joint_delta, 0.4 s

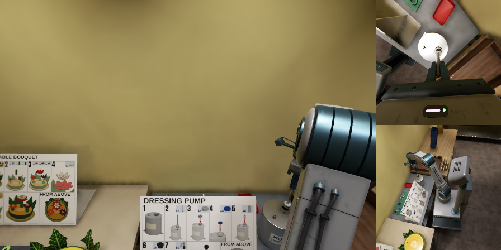R joints 32 22 -6 98 1 61 -77, 454 -301 297, -3 -1 -100, 63 -77 -1, 9. Torso joints 535. Base. Camera 14 140 813, 87 -9 -48, -11 -99 0

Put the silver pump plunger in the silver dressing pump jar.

R500514500516499471501491 B500500500
